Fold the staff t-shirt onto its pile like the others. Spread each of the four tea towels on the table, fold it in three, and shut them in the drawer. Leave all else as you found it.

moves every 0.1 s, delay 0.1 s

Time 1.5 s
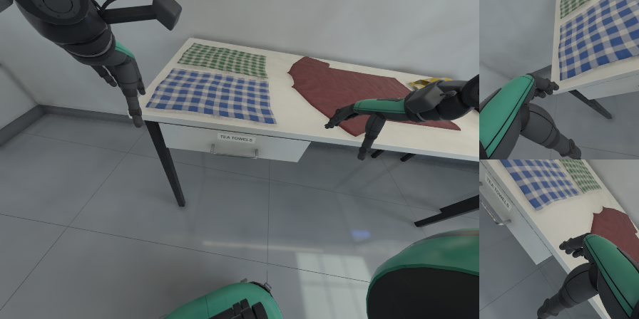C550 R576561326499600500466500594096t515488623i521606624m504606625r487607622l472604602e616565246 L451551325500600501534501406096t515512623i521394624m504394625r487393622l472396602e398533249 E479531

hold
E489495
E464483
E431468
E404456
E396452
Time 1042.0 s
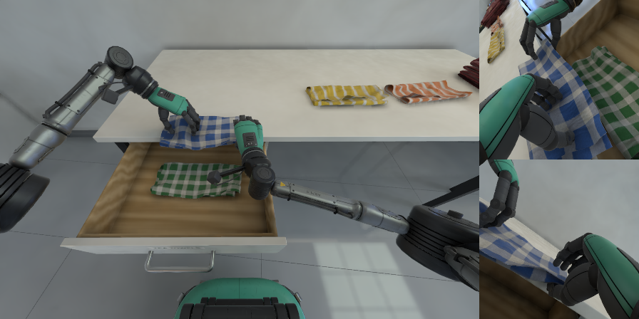C552 R497587345487566574489425565021t516529623i521564624m504566625r487566622l473568609e588576265 L452587348500600500400500505056t515489624i521417626m504418625r488423622l473421609e404554275 E500535

R500497499t499496501i500504501m500502501r500503500l500503500
R500497499m500503501r500504500
R500497498
hold
hold
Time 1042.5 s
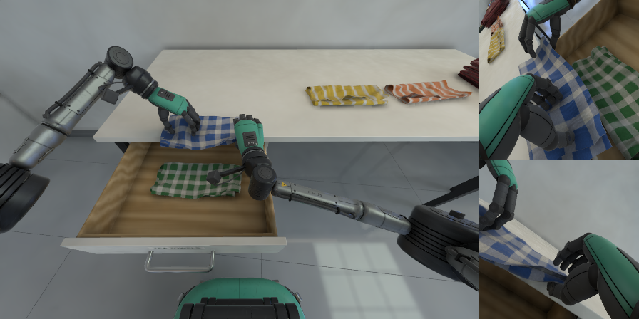C552 R497586344487566574489425565028t515525624i521568625m504568625r487568622l473571609e588576265 L452587348500600500400500505056t515489624i521417626m504418625r488423622l473421609e404554275 E500535

hold
R500501499t500505500i500495500m500495500r500494500l500495500
R501502498
R501502498t500505500i500495500m500495500r500494500l500495500
R500502498t500504500i500495500m500495500r500494500l500495500
R500502497t500503500i500495500m500495500r500494500l500495500
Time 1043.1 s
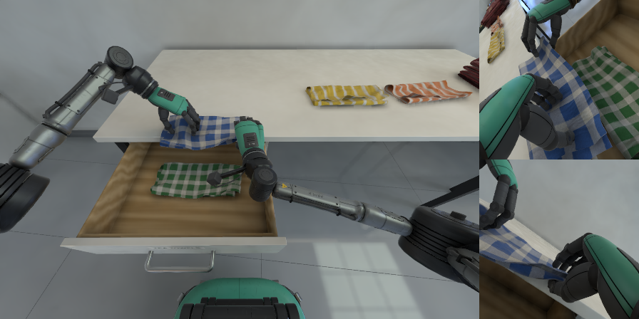C552 R498587343487566574490425565018t515530624i521563625m504563625r487562622l473565609e588576264 L452587348500600500400500505056t515489624i521417626m504418625r488423622l473421609e404554275 E500535

R500502497t500504500i500494500m500495500r500494500l500495500
R500502498t500504500i500494500m500495500r500494500l500495500
R500502498t500504500i500494500m500495500r500494500l500495500
Rt500504500i500494500m500494500r500494500l500495500
Rt500504500i500494499m500494499r500494499l500495500
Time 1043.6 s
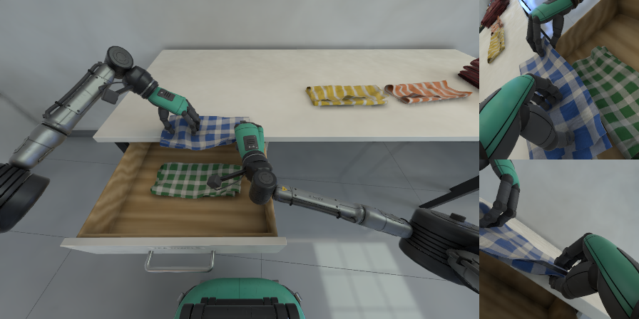C552 R498588342487566574490425565004t515536624i521554626m504555626r487553622l473557609e588576263 L452587348500600500400500505056t515489624i521417626m504418625r488423622l473421609e404554275 E500535

Rt500505500i500493498m500494499l500495500
Rt500506499m500494499l500495500
Rt500508498m500497499l500496500
Rt502523491i499487495m501493496r500499500
Rt504534484i498481492m501490494
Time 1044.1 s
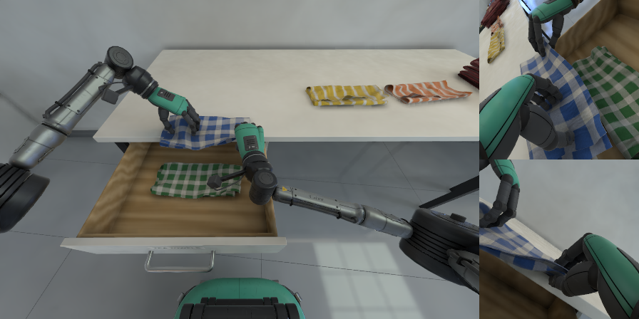C552 R498588342487566574490425565001t515536625i522552626m504552626r487548621l473550610e589576263 L452587348500600500400500505056t515489624i521417626m504418625r488423622l473421609e404554275 E500535

Rt504538481i497478490m501488494
hold
R500501500 L499498499500499500500t500502500i500498500m500498500r499497500l500496500
L499493499500498500500t500507500i500493500m500492500r499489500l500491500
Rt504537481 L498484499500496500500t500511500i500489500m500489500r500484500l500485498
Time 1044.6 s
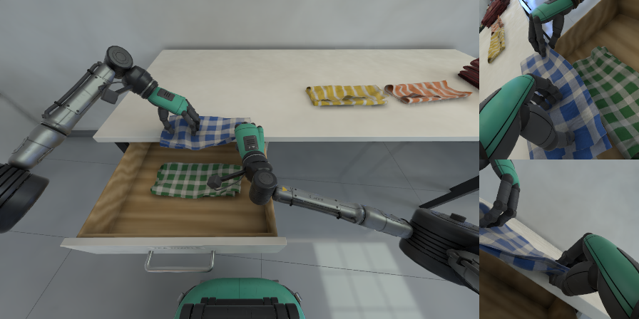C552 R498588342487566574489425565000t516537625i522552626m502552626r487547621l473549609e589576263 L451586348500600500400500504058t515489624i521416626m504417625r487421622l473419609e403554275 E500535

L497477499500493500500t500510500m500490500r500486500
L496481498501489498500m500495500
L496490497502486496500l500498499
L496497496502484494500e479505479
L496498495503483494500
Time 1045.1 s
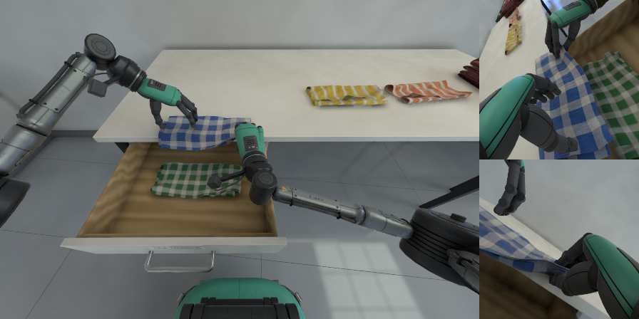C552 R498588342487566574489425565000t516537625i522552626m502552626r487547621l473549609e589576263 L450579347504600502401504486079t514501624i521406626m504406625r487405622l473405607e399554272 E500535

L496499493503482494500
L497499491503483493500
L496499490503483493500
L496500490502483493500
L497500490502483494500
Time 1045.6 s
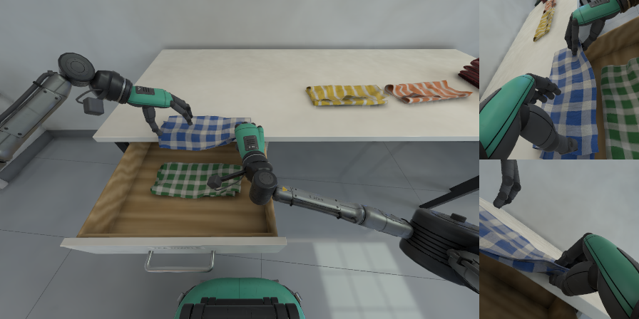C552 R498588342487566574489425565000t516537625i522552626m502552626r487547621l473549609e589576263 L448578342514598511412518455080t514501624i521406626m504406625r487405622l472405607e386556255 E500535

L498500490503483494500
L498500490503483494500
L497500491503483493500
L497501491504483493500
L497501491507484494500
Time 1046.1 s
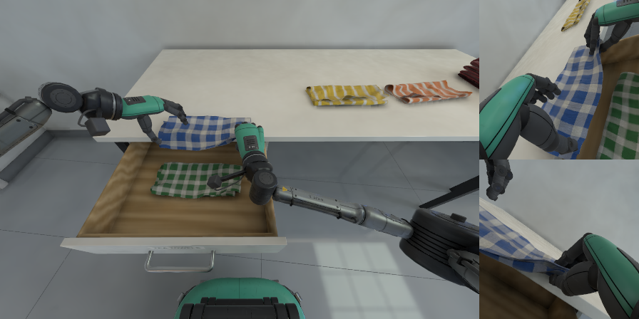C552 R498588342487566574489425565000t516537625i522552626m502552626r487547621l473549609e589576263 L447578338521595522433530432080t514501624i521406626m504406625r487405622l472405607e378552241 E500535

L498502489508484495500
L498503489508484496500
L498505489508484495500
L498506489509485495500
L499507489509485495500
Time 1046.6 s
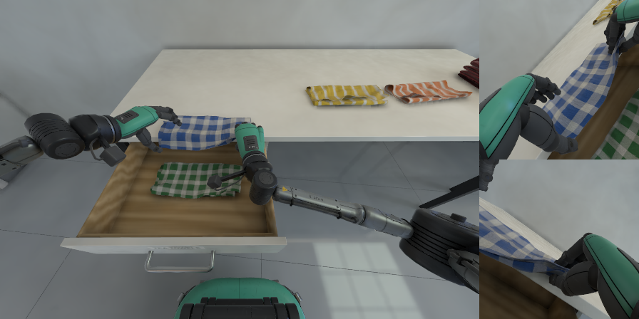C552 R498588342487566574489425565000t516537625i522552626m502552626r487547621l473549609e589576263 L446580333520589541456546423080t514501624i521406626m504406625r487405622l472405607e372543229 E500535

L500507491509485495500
L500507493509484495500e504524486
L499509495510484495500
L499511496512486496500
L498515497513487497500
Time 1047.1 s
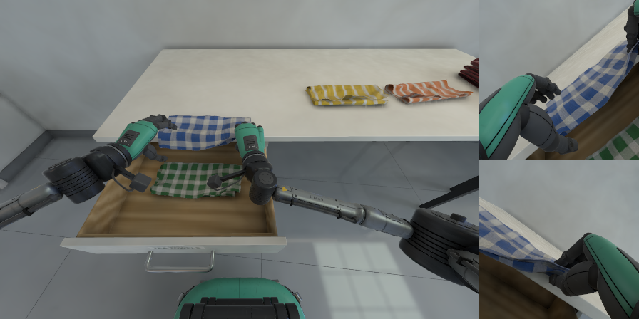C552 R498588342487566574489425565000t516537625i522552626m502552626r487547621l473549609e589576263 L446583330515580558479560423080t514501624i521406626m504406625r487405622l472404607e374551223 E500535

L498517498513489498500
L499518499511491498500
L500515499509493499500
L500511499506496499500
L500505499503498500500
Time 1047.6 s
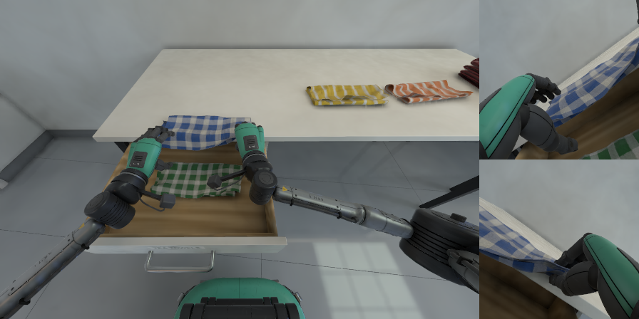C552 R498587342487566574489425565000t516537625i522552626m502552626r487547621l473549609e589576263 L445590330507566574494575434080t514501624i521406626m504406625r487405622l472404607e392580207 E500535

hold
hold
Le497497503
L501500501e488489509
Le479480515
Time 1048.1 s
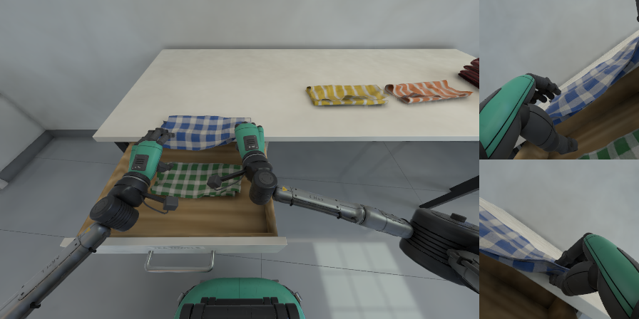C552 R498588342487566574489425565000t516537625i522552626m502552626r487547621l473549609e589576263 L445591330506566575494575434080t514501624i521406626m504406625r487405622l472404607e391579208 E500535

L500500500e475474520
Le475472521
Le478471523
Le481471523
Le485474521
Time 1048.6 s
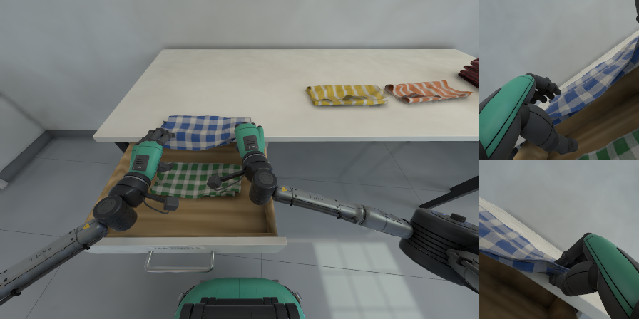C552 R498588342487566574489425565000t516537625i522552626m502552626r487547621l473549609e589577263 L445591330506566575494575434080t514501624i521406626m504406625r487405622l472404607e382568216 E500535

L499500500
hold
hold
hold
L500501503e501500503
L501502506
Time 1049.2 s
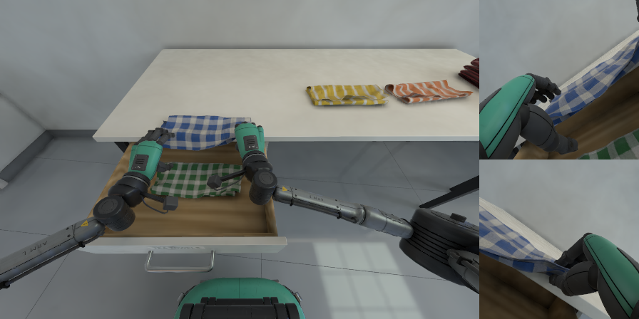C552 R498588342487566574489425565000t516537625i522552626m502552626r487547621l473549609e589576263 L445591330506566575494575434080t514501624i521406626m504406625r487405622l472404607e378562221 E500535

L501504510
L501507514
L501506518
L501505520
L501502521
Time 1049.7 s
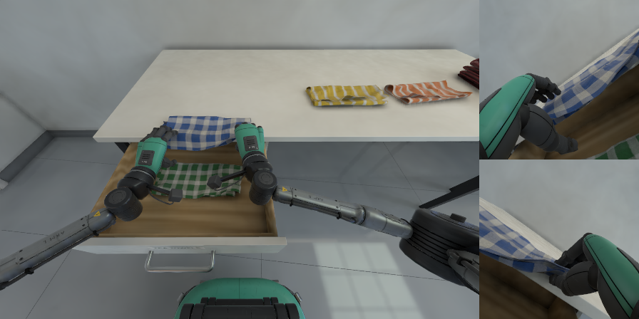C552 R498588342487566574489425565000t516537625i522552626m502552626r487547621l473549609e589577263 L445594338506566575494575434080t514501624i521406626m504406625r487405622l472404607e382568225 E500535

L501500521
L502499520
L502500518
L502500513
L501500508
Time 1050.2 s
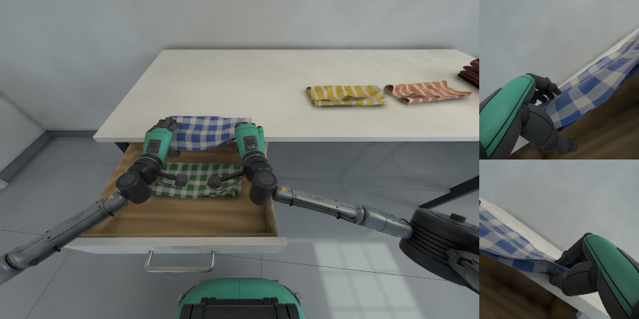C552 R498588342487566574489425565000t516537625i522552626m502552626r487547621l473549609e589576263 L446594347507566575494575434080t514501624i521406626m504406625r487405622l472404607e386573230 E500535

hold
L500499501
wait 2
L500499499t501498500i500501500m500502500r500501500l500509503
L499498498t501492500i500507500m500508500r500507500l500515503
L499497497t500488500i500511500m500512500r500511500l500517502
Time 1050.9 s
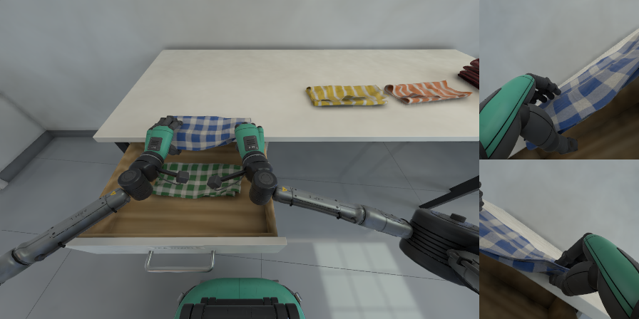C552 R498588342487566574489425565000t516537625i522552626m502552626r487547621l473549609e589576263 L446594348507566575494575434077t515500624i521407626m504407625r487406622l472409608e386573231 E500535

L500496497t500488500i500511500m500512500r500511500l500512500e496495501
L500496497t500489500i500511500m500512500r500511500l500510500
L500495497t500490500i500511500m500512500r500512500l500504500
L500495497t500490500i500512500m500511500r500512500l500504500
L500494497t500491500i500506500m500505500r500506500
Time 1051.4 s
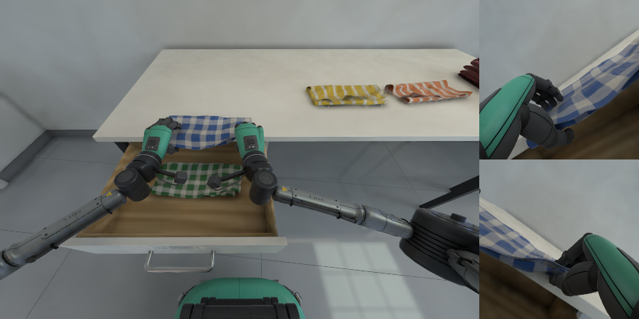C552 R498588342487566574489425565000t516537625i522552626m502552626r487547621l473549609e589576263 L446592346507566575494575434045t515484625i521423626m504425625r487422622l473427610e384571231 E500535

L500494497t500497500i500505500m500503500r500505500
L500494497t500497500
L500495497t501490497i500508498m500504499r500508500l500506500
L500494497t500498500i500501500m500501500r500501500l500500499
L500494497l500499500
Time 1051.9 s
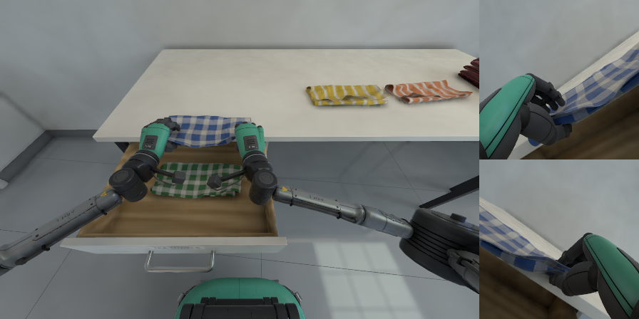C552 R498588342487566574489425565000t516537625i522552626m502552626r487547621l473549609e589576263 L446589345507566575494575434027t515474624i521433625m504432625r487432622l472430609e383569230 E500535

L500495498
L500496498
L500496498
L500496498
hold
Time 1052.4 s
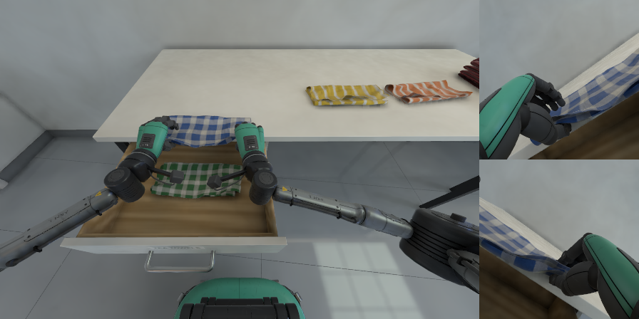C552 R498588342487566574489425565000t516537625i522552626m502552626r487547621l473549609e589576263 L446586343507566575494575434027t515475625i521432626m504432625r487431622l472429609e382567230 E500535

L499499499
hold
L500499500
hold
Lt500497500i500504500m500503500r500504500l500503500
L500501499t500494500i500506500m500505500r500506500l500505500
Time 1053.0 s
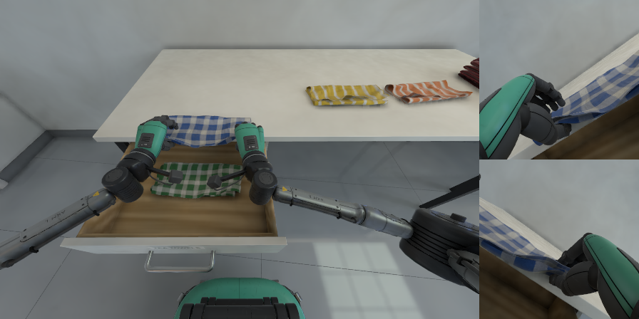C552 R498588342487566574489425565000t516537625i522552626m502552626r487547621l473549609e589576263 L446586343507566575494575434027t515475625i521432626m504432625r487432622l472429609e382567230 E500535

L500501498i500507500m500505500r500506499l500505500
L500501497t500495500i500507500m500505500r500506499l500506500
L500501497t500495500i500507500m500505500r500506500l500506500
L500501497t500495500i500507500m500505500l500506500
L500501498t500495500i500507500m500505500r500505500l500506500
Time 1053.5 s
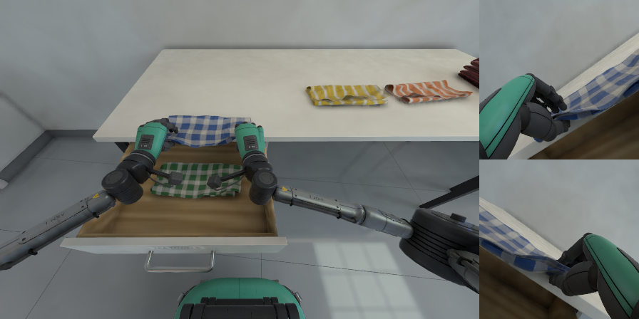C552 R498588342487566574489425565000t516537625i522552626m502552626r487547621l473549609e589576263 L446587342506566575494575434010t515467625i521443626m504440625r487441622l472438609e381567229 E500535

L500502498t500495500i500507499m500505500r500506500l500506500
L500502498t500495500i500508498m500505500r500506500l500506500
L500501498t500494500m500505500r500506500l500506500
Lt500493499m500506499r500506500l500506500
Lt500496499i499503499m500506499
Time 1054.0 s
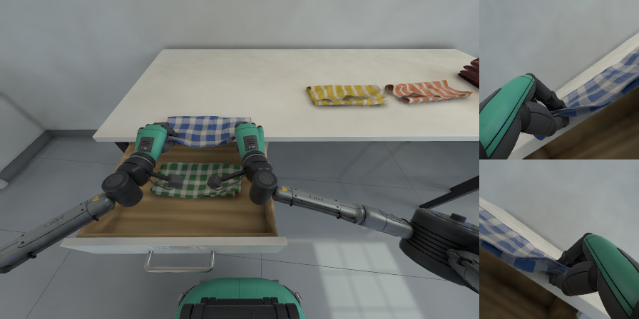C552 R498588342487566574489425565000t516537625i522552626m502552626r487547621l473549609e589576263 L446587341507566575494575434001t515464626i522448626m504446626r487449622l472447610e381567228 E500535

Lt500494498
Lt501481493i499510496m500505497
Lt503468487i498517493m500507496
Lt505459480i497522490m501510494
Lt505458479
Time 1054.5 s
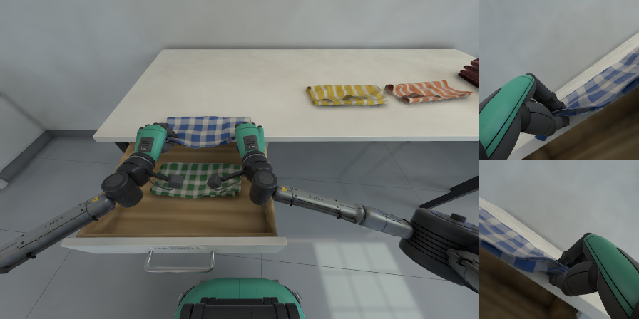C552 R498588342487566574489425565000t516537625i522552626m502552626r487547621l473549609e589576263 L446587341507566575494575434000t515464626i522450625m504448626r487453622l472451610e381567228 E500535

hold
R500499500 L500498500
R500496500499501500500 L499496500499500500500m500512493
R501491500 L499491500
R501486499498502499500 L498488499498500500500
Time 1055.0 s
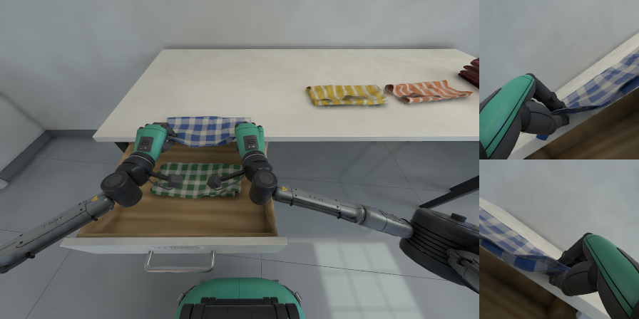C552 R498587342488566574490425566000t516537625i522552626m502552626r487547621l473549609e588576263 L446587341507566575494575434000t515463626i522450626m505447627r487453622l472451610e381566228 E500535

R502483498498502499500 L498485498498501500500
R501481497497502500500e499493507 L499483498497501500500
R501480497497502500500 L498481498496500501500
R500479497496502499500 L498480497496500501500
R499478496495501499500 L498478497495500501500
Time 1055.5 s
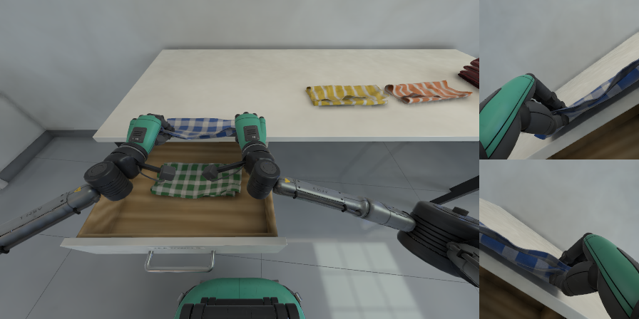C552 R498578341491570571491428569000t516537625i522552626m502552626r487547621l473549609e587574267 L445578340506570571493571430000t515463626i522449626m504447626r487453622l472451610e377558230 E500535

R499477496495500499500 L499477496495500500500
R499477495494500499500 L499477495494500500500
R499479494494500499500e496491511 L499479493494500501500
R498484492494500499500e496492510 L498483492494500501500
R498490490495500499500 L497490491495500501500
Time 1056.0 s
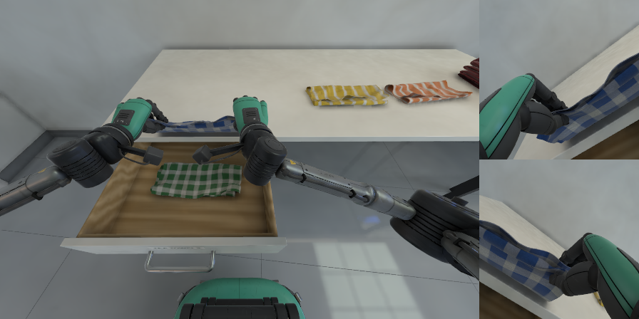C552 R498567338492577564491436576000t516538625i522552626m502552626r487547621l473549609e585570272 L444568337506577564493564424000t515463626i522449626m504447626r487453622l472451610e374548231 E500535

R496495486496500500500 L496495486496500500500
R495498482 L495499481
R494501482499500500500 L494501482499500500500
R494503485499500499500 L494503486499500500500
R494507491 L494507492
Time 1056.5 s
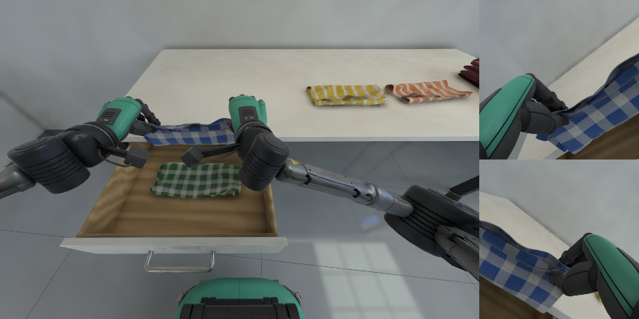C552 R496566330493580560490440579000t516538625i522552626m502552626r487547621l473549609e582571272 L442566330506580560493560421000t515463626i522449626m504447626r487453622l472451610e371534227 E500535

R494513496 L493512496
R494518499e499504497 L494517498
R495520500e500504496 L494521499
R496521500e500505495 L495521500499500501500
R497521501e500506495 L497520500
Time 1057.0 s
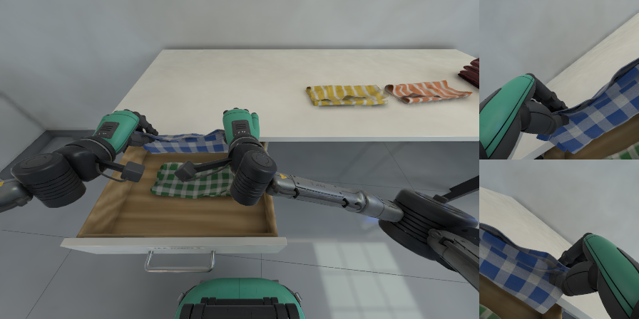C552 R493573329493580560490440579000t516538625i522552626m502552626r487547621l473549609e581573271 L439573328506580560493560420000t515463626i522449626m504447626r487453622l472451610e370531225 E500535

R498519503 L498518503
R498517506499500500500 L498518506
R499515507 L498516507
R499513508 L499513507
R500509506 L499508506499500500500
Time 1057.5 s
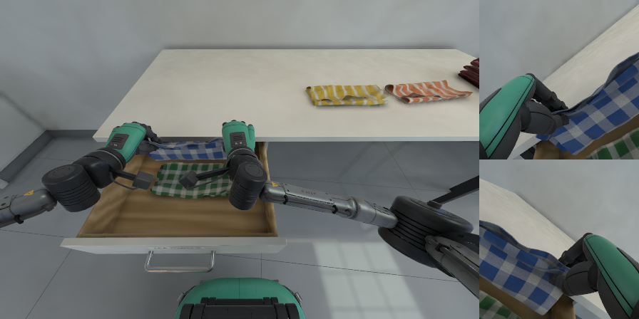C552 R491582331493581559490441580000t516538625i522552626m502552626r487547621l473549609e581576269 L438583330505581559492559420000t515462626i522449626m504447626r487453622l472451610e371538226 E500535

R500505504 L500505504
hold
L500501500
hold
hold
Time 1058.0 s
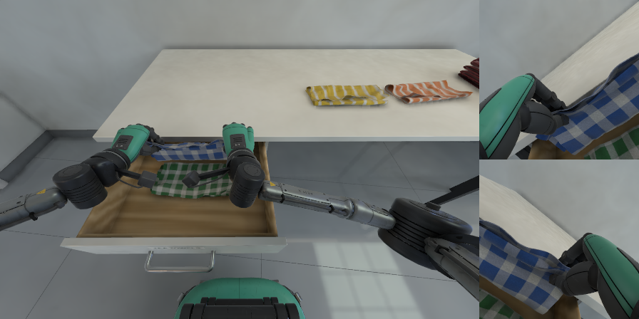C552 R491585333493581559490441580000t516538625i522552626m502552626r487547621l473549609e581576269 L438585332505581558492559419000t515462626i522449626m504447626r487453622l472451610e372542227 E500535

hold
hold
hold
R500500500
hold
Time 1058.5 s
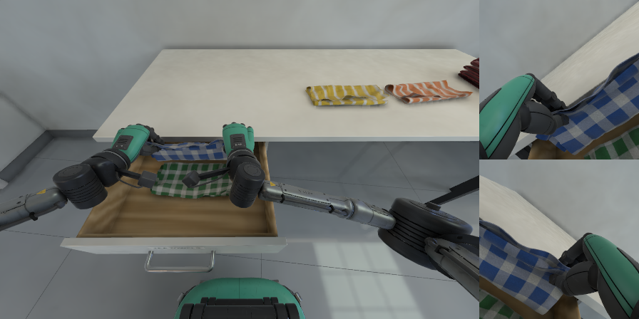C552 R491585333493581559490441580000t516538625i522552626m502552626r487547621l473549609e581576268 L438585332505581558492559419000t515462626i522449626m504447626r487453622l472451610e372542227 E500535

hold
hold
hold
R500501500 L500501500
R500503501 L500503501
R500507501499500500500 L500507501
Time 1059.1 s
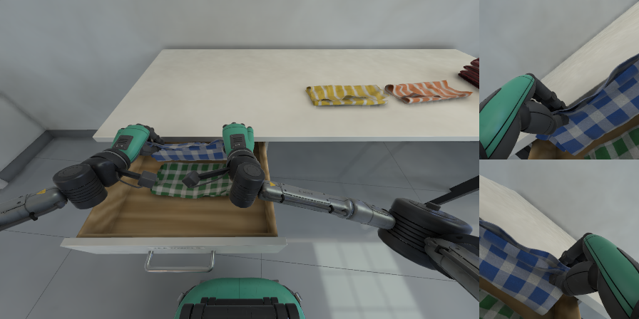C552 R491586333493581559490441580000t516538625i522552626m502552626r487547621l473549609e581577268 L438586332505581558492559419000t515462626i522449626m504447626r487453622l472451610e372543227 E500535

R500510501 L500510502499500500500
R500512501498500500500 L500513501
R501514501e501500499 L500513501498500500500e502506502
R501514500498500500500 L500514500498500500500e502505503
R500514499498500500500 L499513499498500500500
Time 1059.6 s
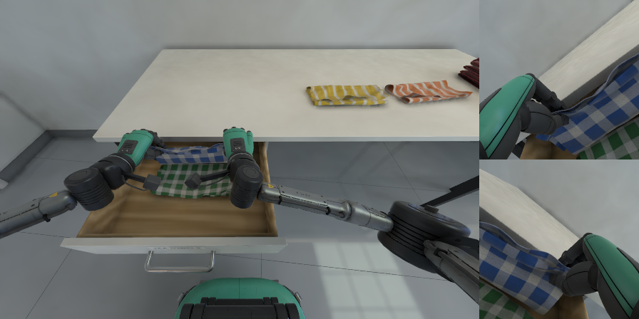C552 R491591333493582557490443581000t516538625i522552626m502552626r487547621l473549609e581577267 L438591332506582557492557418000t515462626i522449626m504447626r487453622l472451610e373546227 E500535

R500514496497500500500 L500514496497500501500
R500513494496500500500 L500513493496500501500
R501512492496500499500 L500513492496500500500
R501512491496500499500 L500512491497500500500
R500512490496500499500 L500511490497500501500
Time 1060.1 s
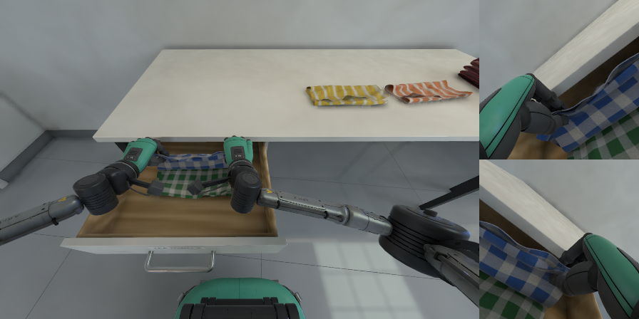C552 R491599331494585552489448585000t516538625i522552626m502552626r487547621l473549609e581579265 L438599330505585552492552415000t515462626i522449626m503447626r487453622l472451610e373548227 E500535

R500511490496500500500 L500511489496500501500
R500510489497500500500 L500510489496500500500
R501510489497500500500 L500510489496500500500
R500510488496500499500 L500509488496500501500
R500509488496500499500e500501499 L500509488496500501500
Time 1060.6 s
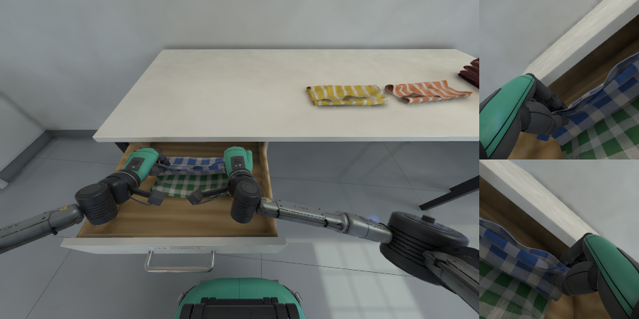C552 R491604326494588547489452587000t516538625i522552626m502551626r487547621l473549609e581581263 L438604325505588547492547412000t515462626i522449626m503447626r487453622l472451610e373547226 E500535

R500509488496500499500 L500509488496500500500
R501508488496500500500 L500508488496500500500
R500508487495500499500 L500507487495500501500
R500507487495500499500 L500507487495500501500
R500506488496500499500 L500506489496500501500
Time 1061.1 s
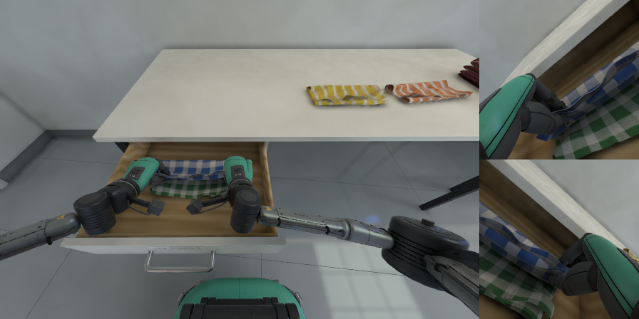C552 R491609318495592540489460591000t516538625i522552626m502551626r487547621l473549609e581582261 L438609317504592540491540409000t515462626i522449626m503447626r487453622l472451610e372544225 E500535

R501505490496500500500 L500505490496500500500
R501503493 L500504492497500500500
R500502496498500500500 L500502495
R500501498
R500500499 L499500499
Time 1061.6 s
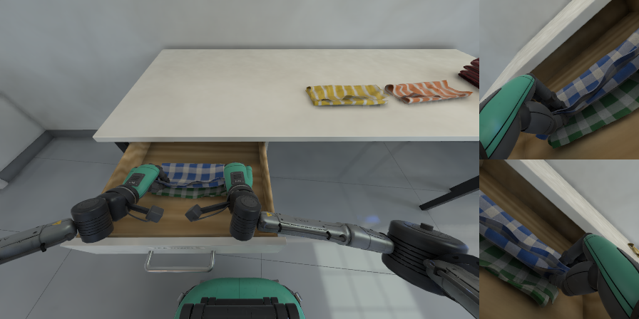C552 R491611314495594535488465593000t516538625i522552626m502551626r487547621l473549609e582583260 L438611313503593535491536407000t515462626i522449626m503447626r487453622l472451610e371542225 E500535

hold
hold
Lt505461480m501512494
Rt502526488i498487494m502496496r500506501l498505501 Lt503472487i498513494m501506496r500495500l499495500
Rt500504497i499505500m501509500r500510500l498514501 Lt501495496i499496499m501493498r500487500l498486501
Rt499488499i499515499m501513499r499519500l499522500 Lt500512499i499485500m501486499r499480500l499479501
